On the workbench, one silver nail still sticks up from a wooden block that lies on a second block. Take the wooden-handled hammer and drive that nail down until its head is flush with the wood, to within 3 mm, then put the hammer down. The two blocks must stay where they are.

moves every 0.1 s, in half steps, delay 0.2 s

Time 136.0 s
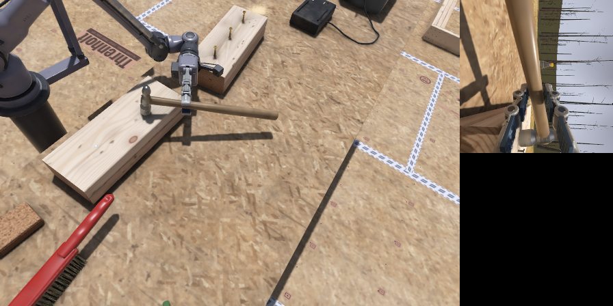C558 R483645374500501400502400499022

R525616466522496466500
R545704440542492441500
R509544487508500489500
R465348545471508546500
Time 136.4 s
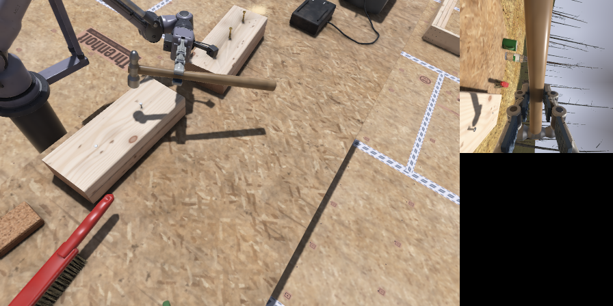C558 R483644375501500400501400500021

R463332553470506545500
R485434519488502519500
R522600471519496472500
R543708439542492441500
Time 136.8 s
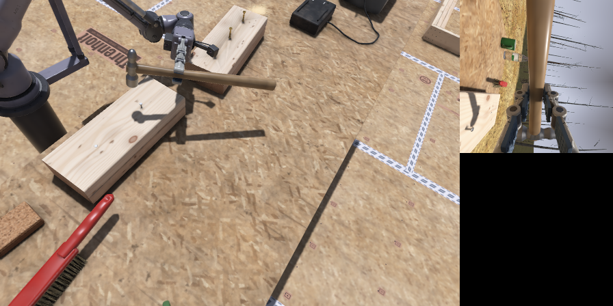C558 R479626380499489401520403511021

R514568478512498481500
R467360541475508543500
R462328555470508548500
hold
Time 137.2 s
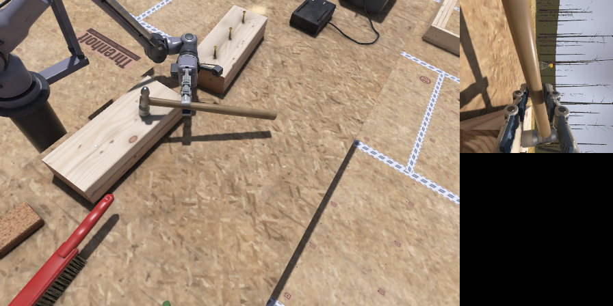C558 R484647374502500400499400500022

R518586474517498475500
R547712437545492440500
R530610459528494463500
R495422509498500508500
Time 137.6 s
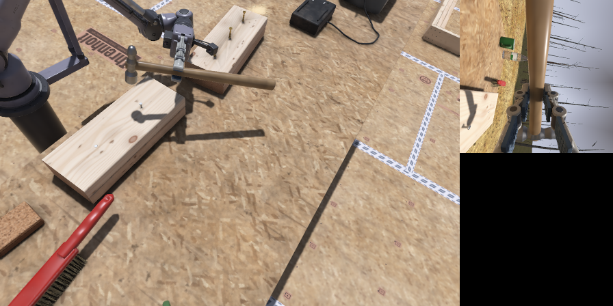C558 R482641376500499400504400501021

R485376524488500519500
R492438511
hold
R500498500
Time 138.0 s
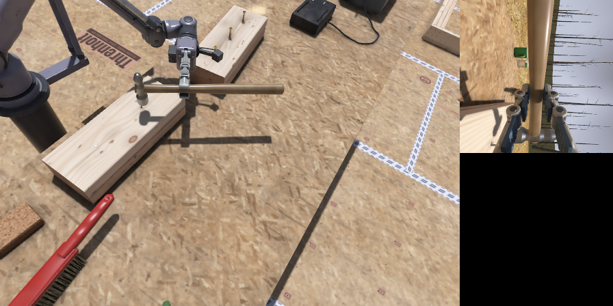C558 R483634376502501400503400499021

R499496502
R482464522492506516500
R463436544484512530500
R486542509504508497500
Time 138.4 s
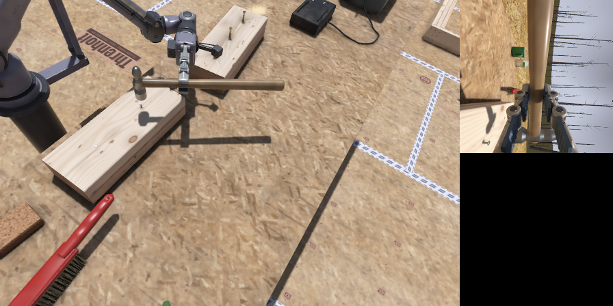C558 R481631377500498400507400502021

R524692449530498448500
R517608464516498470500
R478392534484504535500
R466322561474506550500
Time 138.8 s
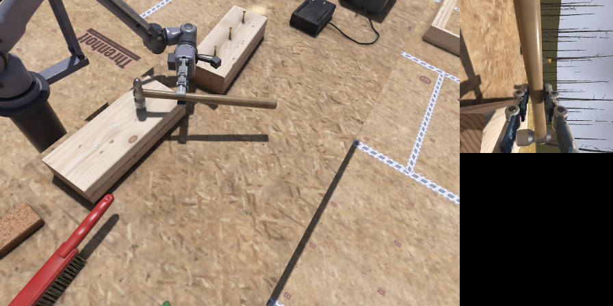C558 R482647374498505400495400495026

R480398534485504528500
R512554481508498484500
R538702436533492441500
R524628458520496461500
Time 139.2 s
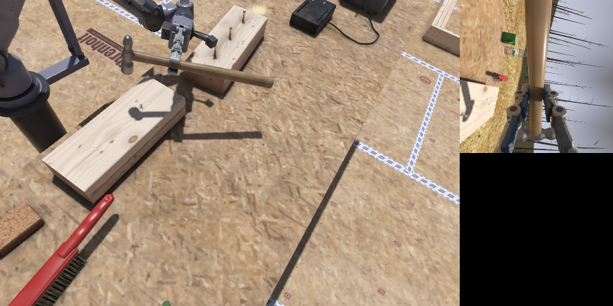C558 R478631381496497400511401502021

R482410529485504528500
R467324559471506550500
R476384537481506533500
R507538488506500489500
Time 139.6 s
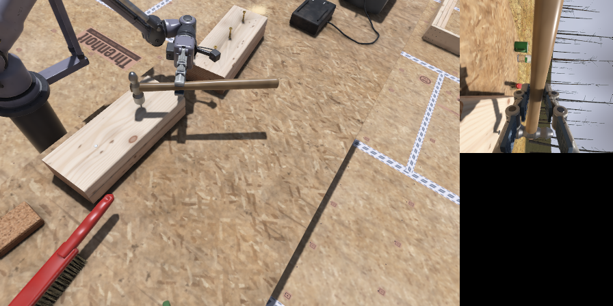C558 R479632380497497400510401502022

R536694440532494442500
R527648453523496456500
R486428522486502522500
R467322559472504549500
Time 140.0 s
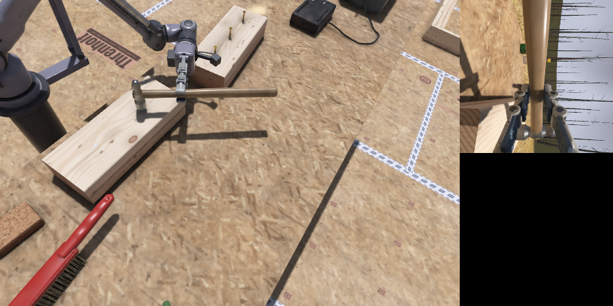C558 R482648375498506400495400494024

R473370542481506535500
R504520493504500493500
R533678445528494447500
R529662450525496452500
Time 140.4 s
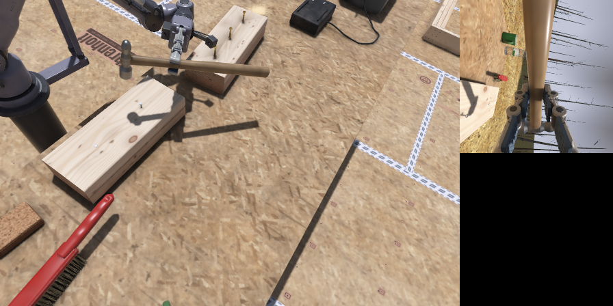C558 R478629381496496400513401503021

R490448515492502516500
R467330555479508548500
R472364544483506536500
R500500500503500499500
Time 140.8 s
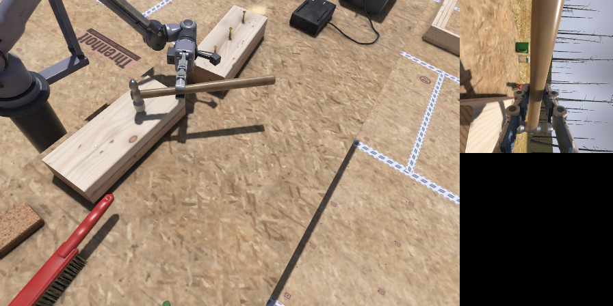C558 R478630381496495400513401504021

R531662449528494451500
R532674444528494447500
R495476506495502506500
R466332557477506549500
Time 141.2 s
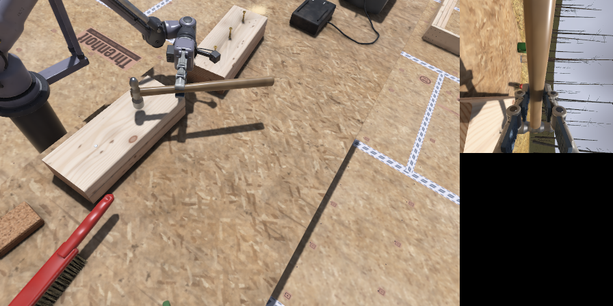C558 R482648375499505400494400495024

R471352550479506541500
R497484505498502504500
R529646454523494456500
R533686441532494444500
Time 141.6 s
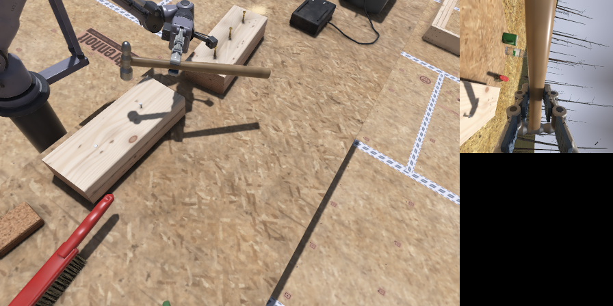C558 R478627382496495400515401504021

R498496499499500502500
R468334556477506549500
R470346552478506543500
R492466511495502509500
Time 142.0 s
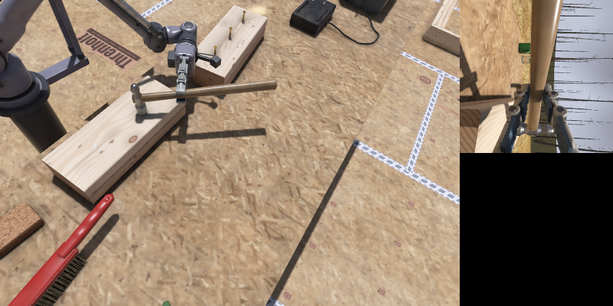C558 R480638379497500400505400500022

R523630460521496459500
R536694440532494440500
R505520491501500494500
R469342551477506549500
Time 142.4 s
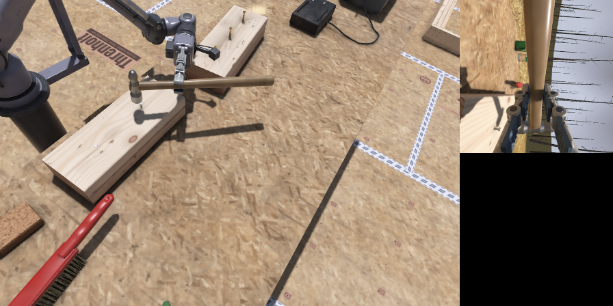C558 R482648376498506400493400495024

R468338556477504544500
R489452517493502512500
R523616465519496465500
R538702436534494439500
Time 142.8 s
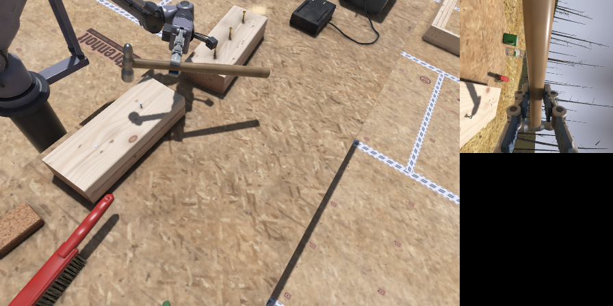C558 R477625383496493400518402506021

R507542486507500488500
R468354549480508546500
R467334555479506545500
R487436520493504517500
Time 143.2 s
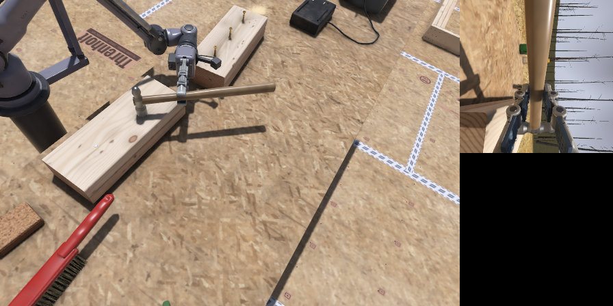C558 R479634380497497400509400503021

R519600467519498469500
R538706436535494437500
R511566479509498482500
R471360546479506545500
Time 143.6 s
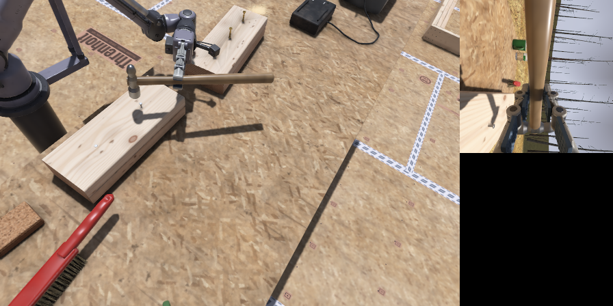C558 R482647376499506400493400494024

R467326559474506550500
R483420527
R517586473514496473500
R539712435535492437500
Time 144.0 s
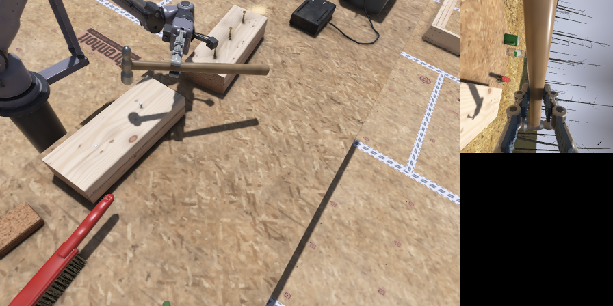C558 R477625383495493400518402506021

R515590472513498475500
R474372541480506542500
R467324559474506550500
R482408529486504527500
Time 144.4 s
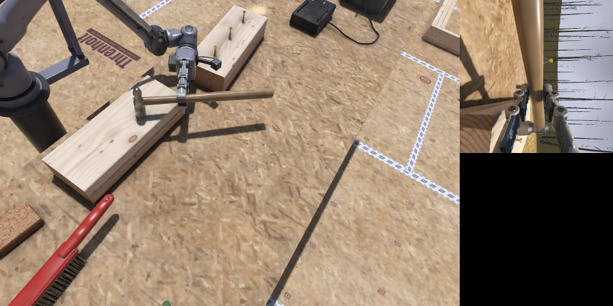C558 R479636380497499400507400501022

R514572478511498479500
R539710435535492437500
R529632450
R500434504500500504500
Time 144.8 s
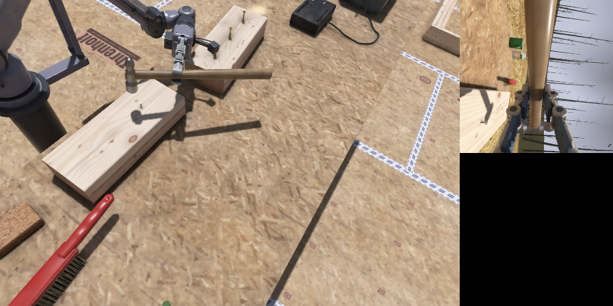C558 R481646377499506400494400494022

R490376528492500520500
R493432514
hold
R500498500
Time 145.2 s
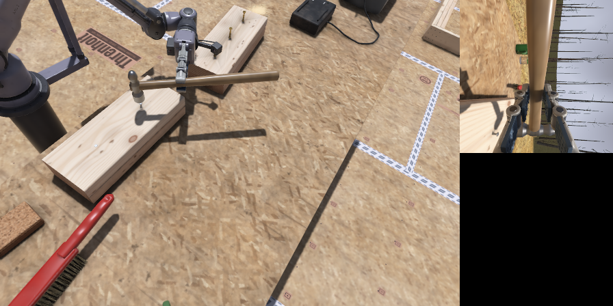C558 R481633378498505400499400495021

R499498502497500501500
R485466519486502513500
R469430538474506525500
R474442532480506521500
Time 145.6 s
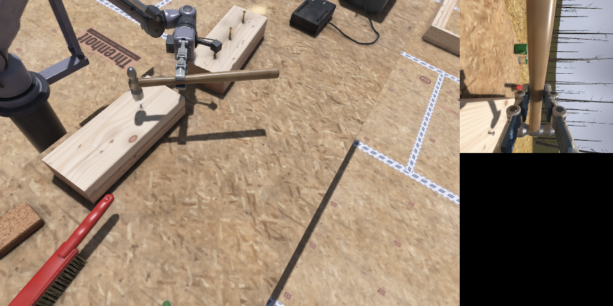C558 R480632379498503400500400497021

R490476511
R498496499497500501500
hold
hold
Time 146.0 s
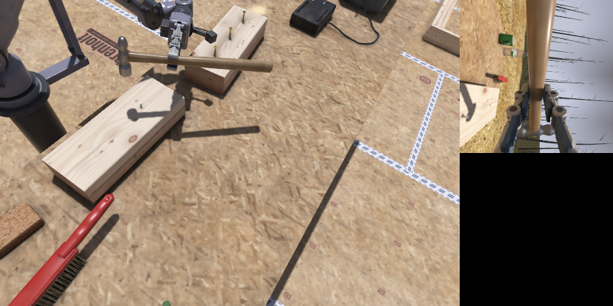C558 R476623384496491400511401508021

R501492498498500504500
R501488494495502504500
R515580476514500478500
R537714459540494442500
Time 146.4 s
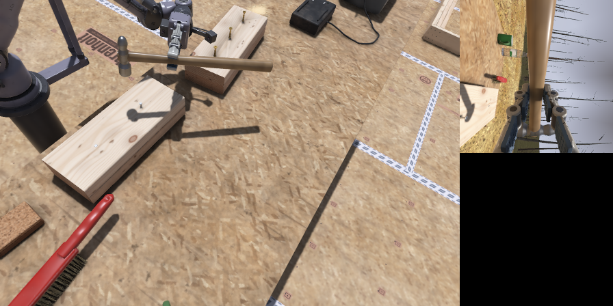C558 R476622383495490401512401509021

R521632477525496466500
R479402518484504530500
R465316536470506549500
R477382522479506532500
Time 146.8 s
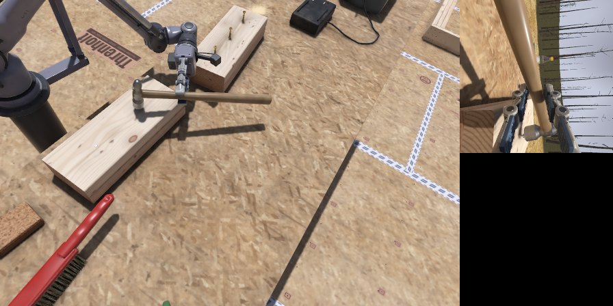C558 R479636380496499400499400501024

R506540492506500489500
R535698464535492446500
R526652473
R486426513487504520500
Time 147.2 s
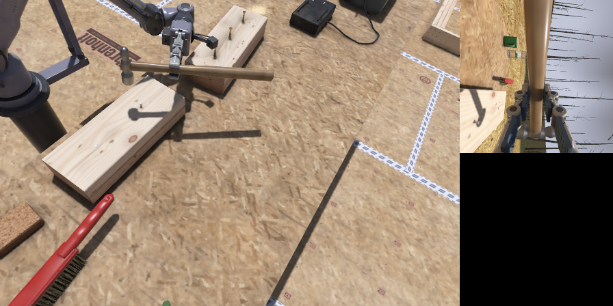C558 R478634381496498400500400502021

R466318534472508544500
R476370524479506532500
R503522495504500493500
R533684468533494450500
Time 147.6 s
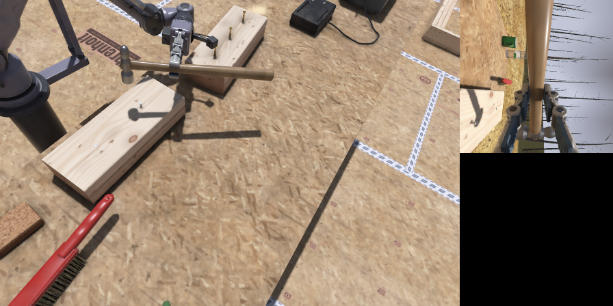C558 R476622383495491401512401509021

R529666470530496455500
R491448509490502515500
R464322533473506542500
R473358526479506532500
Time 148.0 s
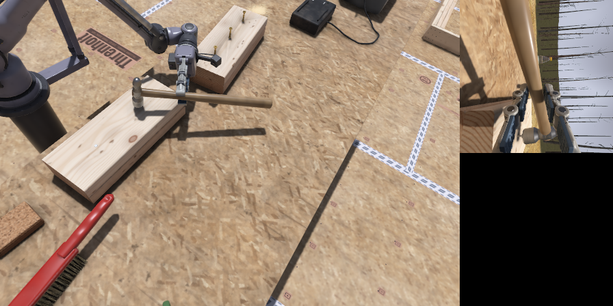C558 R480639380496500400498400500023

R501504498502500496500
R529668470530494452500
R531680467530494451500
R496472503494502508500
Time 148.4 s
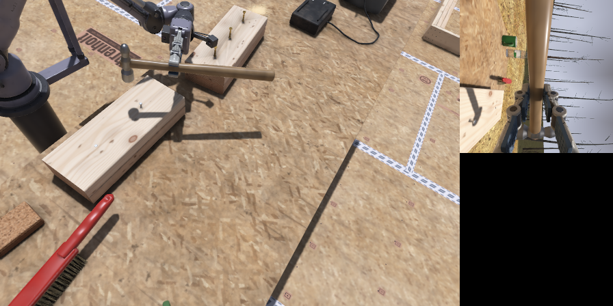C558 R479639380497502400496400498021

R467326532473506542500
R472352528478504534500
R495484502497502501500
R526652473527496458500
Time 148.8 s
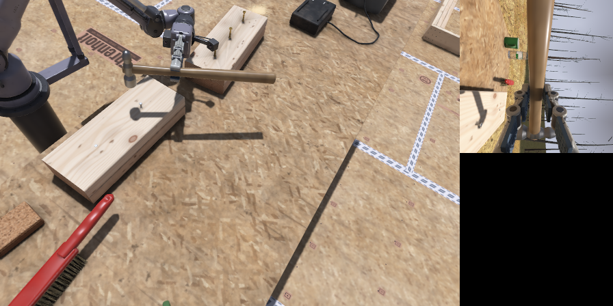C558 R476623382496492400511401508021

R534692466534494448500
R500494500499500502500
R469330533473506542500
R471342530474506536500
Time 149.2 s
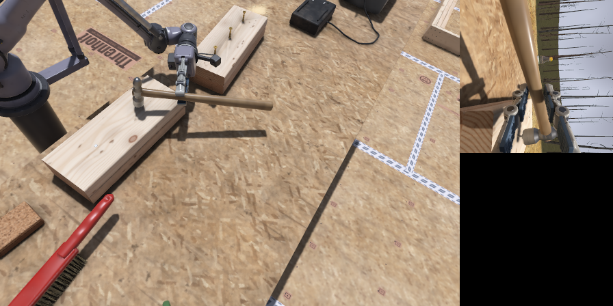C558 R480642379497502400496400498021

R493466505495502506500
R525636475525496461500
R535702464536494444500
R503524495503500495500
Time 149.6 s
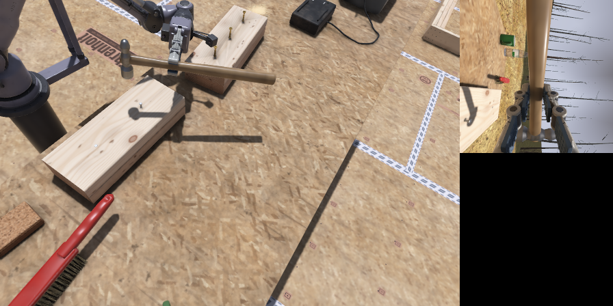C558 R479636380496500400498400500021

R468340531474506541500
R470334532474506536500
R491448509493502510500
R520618479522496466500
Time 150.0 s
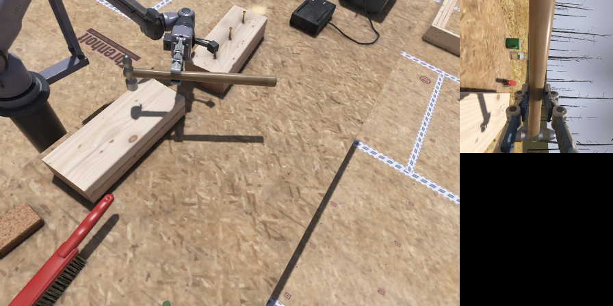C558 R477624382495492400510401508021

R536710462539492444500
R507544490507500490500
R472344528474506541500
R467326532472506540500
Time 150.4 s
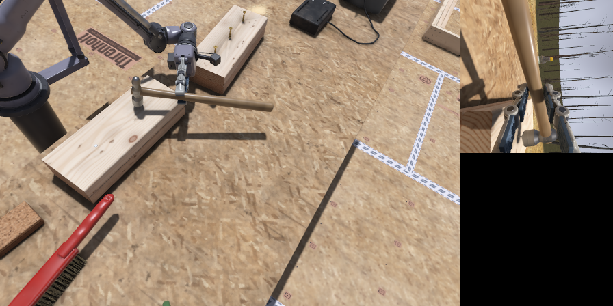C558 R480644378497504400493400496024

R485434512490502515500
R519604481518496471500
R538716461538492441500
R511566488512498481500
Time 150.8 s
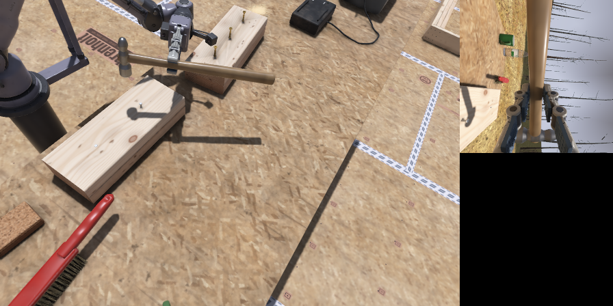C558 R478633380496499400500400501021

R473358526479508541500
R467324532472508544500
hold
R515586485516496474500
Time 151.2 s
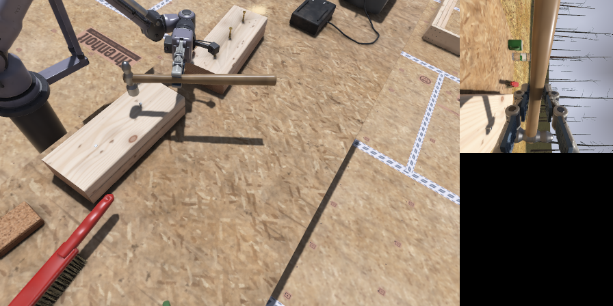C558 R477627381495494400506400506022

R538718461539492439500
R526618473526496459500
R496424503498500504500
R488374514489500517500
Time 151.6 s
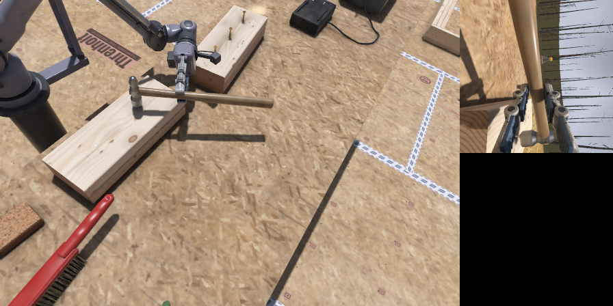C558 R481648377498509400485401492030

R494436508
hold
hold
hold
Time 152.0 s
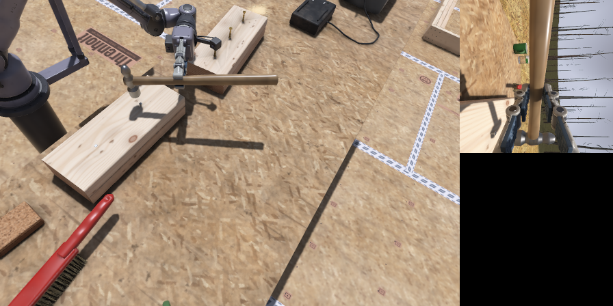C558 R480632379497504400492400496022

hold
R492498489507498504500
R487500477515498506500
R480506465527500505500
R476512456536502505500
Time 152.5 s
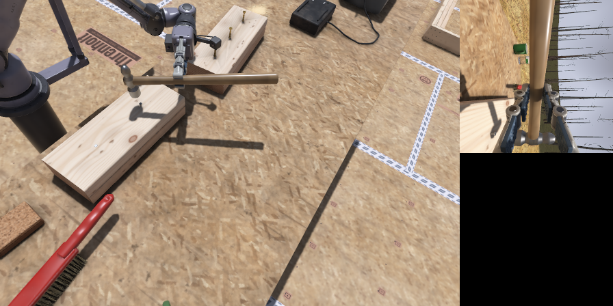C558 R479632378498506400492400494022

R475520449540504505500
R477528449542506506500
R479532450543510504500
R481532454542512502500
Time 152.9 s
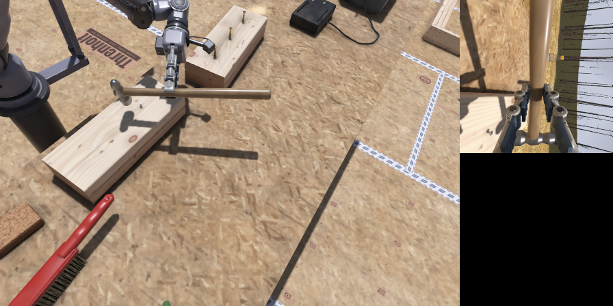C558 R475635369497531405494405470022

R484526458542512502500
R486522461543512500500
R489516465541514499500
R492510469539514498500
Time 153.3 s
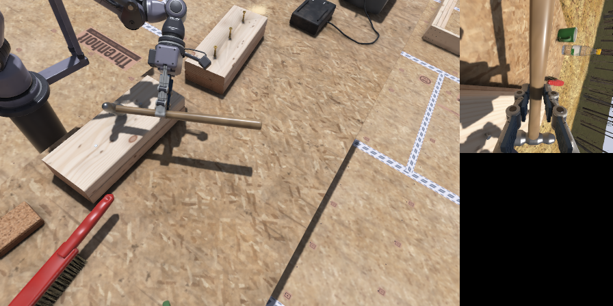C558 R470642358488563423490422438022

R493510474540514496500
R494512477541514495500
R495514479541514495500
R494514481542514493500
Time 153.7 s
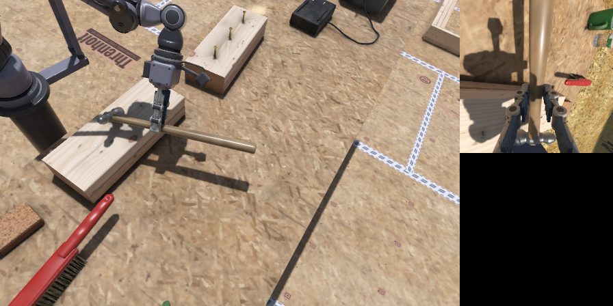C558 R468646351484584448480446418022

R495518484541512490500
R495520484540512489500
R496522486538510488500
R497522489533508488500
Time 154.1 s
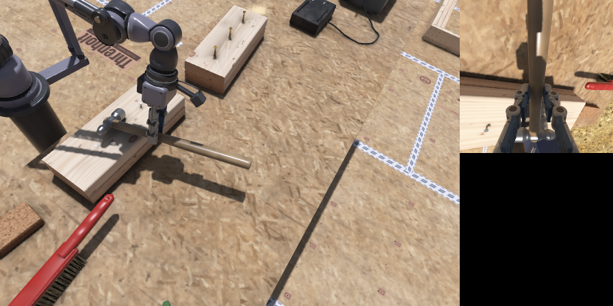C558 R467649347486597479469476408022

R498518495526504489500
R499510497520502492500
R498504499
hold
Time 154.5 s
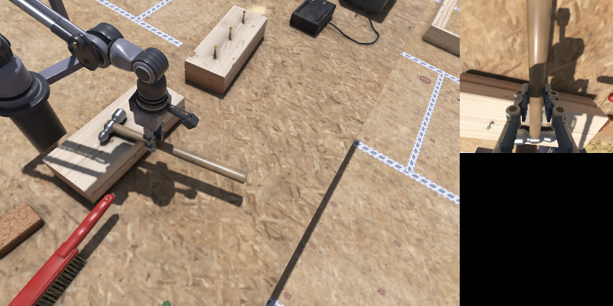C558 R467653345493600504464501407022

hold
hold
R500500500501500498510
hold
